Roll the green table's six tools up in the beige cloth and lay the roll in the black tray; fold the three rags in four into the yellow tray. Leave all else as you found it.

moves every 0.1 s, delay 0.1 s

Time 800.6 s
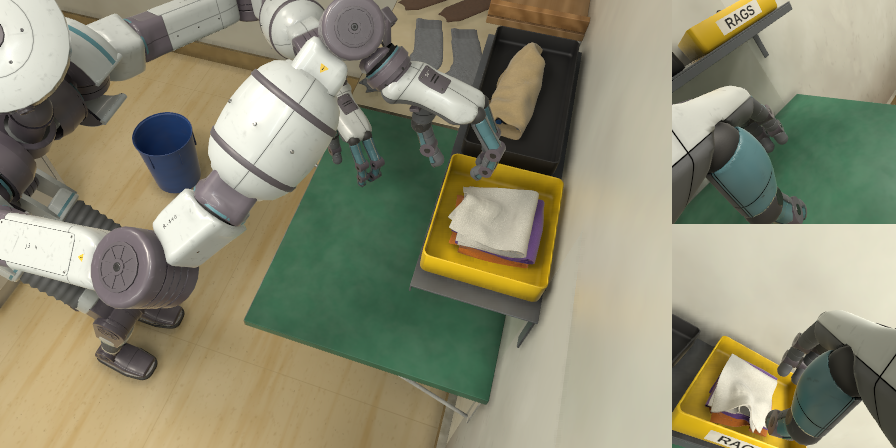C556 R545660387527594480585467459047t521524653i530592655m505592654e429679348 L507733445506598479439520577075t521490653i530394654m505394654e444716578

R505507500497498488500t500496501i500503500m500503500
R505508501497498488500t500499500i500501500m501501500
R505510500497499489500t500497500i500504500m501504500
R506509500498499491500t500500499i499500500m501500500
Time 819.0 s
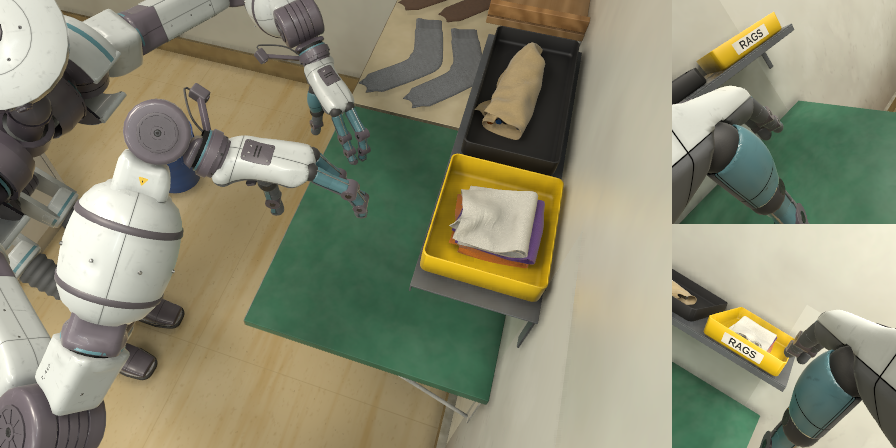C556 R489672374539592501590462481119t521486652i530628654m506631655e394704301 L498722454507597477440523576119t521514651i530370654m506370655e435710588

R477516494501496500500 L496495504
R478516495502496501500 L496496503
R479515495502496501500 L497496503
R481515495502496501500 L497496503499500499500
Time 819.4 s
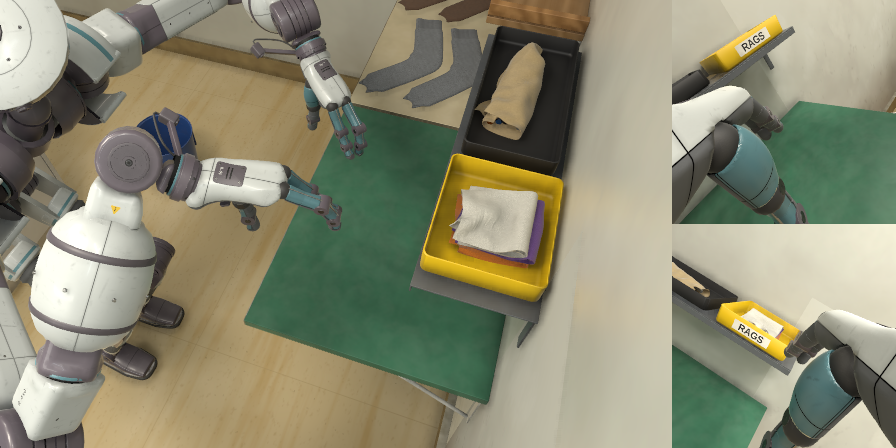C556 R479678373539592505591462486119t521486652i530628654m506631655e385711295 L496720456507597477440523576119t521514651i530370654m506370655e434710589

R483513496501497500500 L497496503
R485512497501497500500 L497497502500500500500
R487511497501498501500 L499498502
R490509497501498501500 L499499501
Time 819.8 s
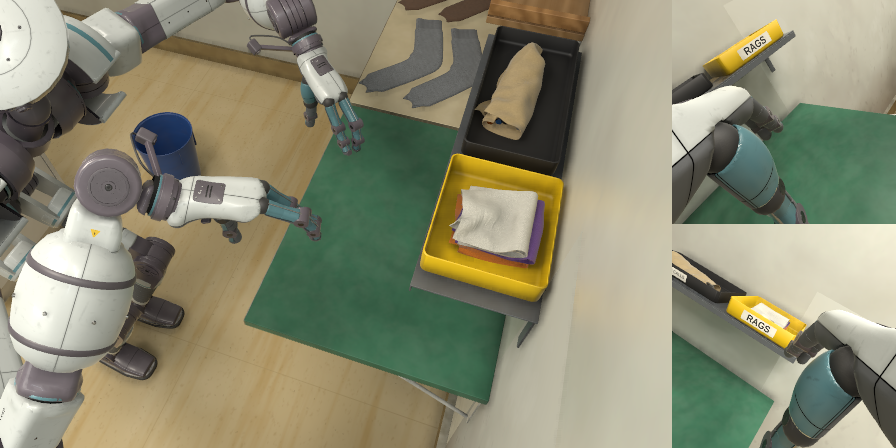C556 R472684371539592508592462490119t521486652i530628654m506631655e378715291 L495719457508597476440524576119t521514651i530370654m506370655e432709590

R493506498
R495504499501499500500
L500499501
hold
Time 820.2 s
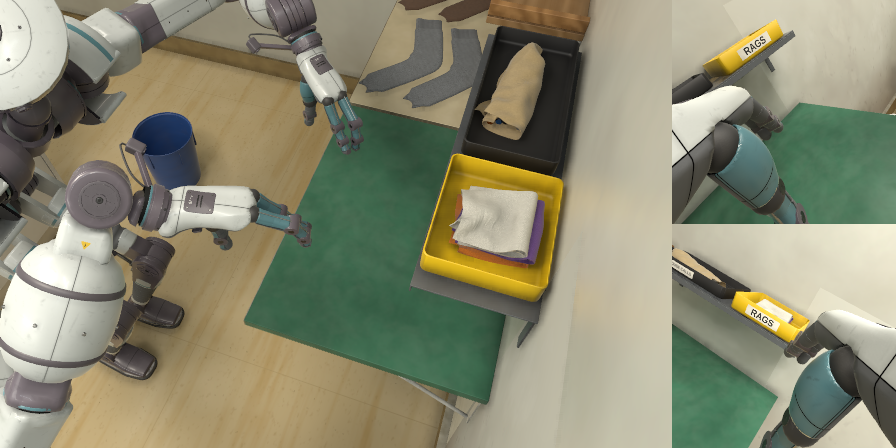C556 R469686371539592510592462491119t521486652i530628654m506631655e375717290 L495718457508597476440524576119t521514651i530370654m506370655e432709590

L500500500
hold
hold
hold
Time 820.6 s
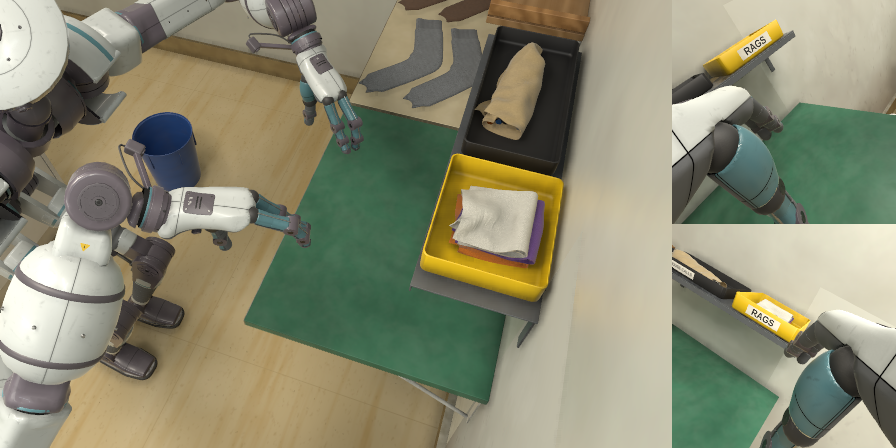C556 R469686370538592510592462491119t521486652i530628654m506631655e375717290 L495718457508597476440524576119t521514651i530370654m506370655e432709590

hold
hold
hold
hold
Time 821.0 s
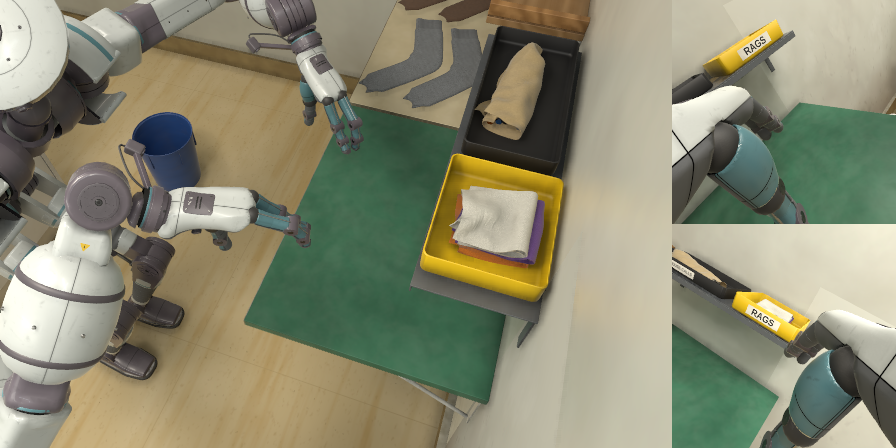C556 R469686370538592510592462491119t521486652i530628654m506631655e375717290 L495718457508597476440524576119t521514651i530370654m506370655e432709590

hold
hold
hold
hold
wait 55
done
